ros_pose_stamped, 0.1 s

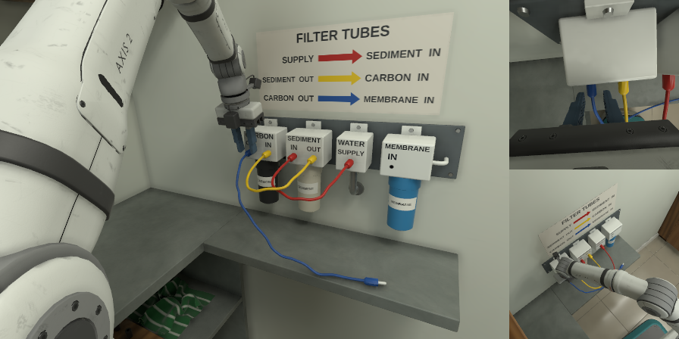R 675 304 248, 23 2 -97, 10 -99 0, 29. Camera 59 -200 483, 74 58 -35, 60 -80 -6
pose: {position: {x: 0.6748, y: 0.3041, z: 0.2480}, orientation: {x: -0.992, y: -0.051, z: -0.116, w: 0.006}}
gripper: {position: 0.0285}

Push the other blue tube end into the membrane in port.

pose: {position: {x: 0.6511, y: 0.2722, z: 0.2677}, orientation: {x: -0.993, y: -0.016, z: -0.113, w: 0.005}}
